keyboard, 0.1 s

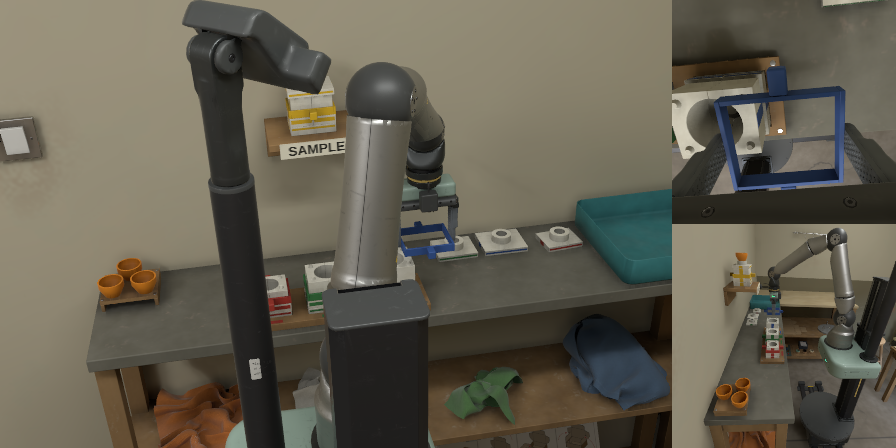R 129 797 1361, 1 100 0, 99 -1 14, 97. Base. Camera 936, -3 49 87, 100 6 0

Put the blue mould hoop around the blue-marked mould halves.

> a17 f4 s2 x9
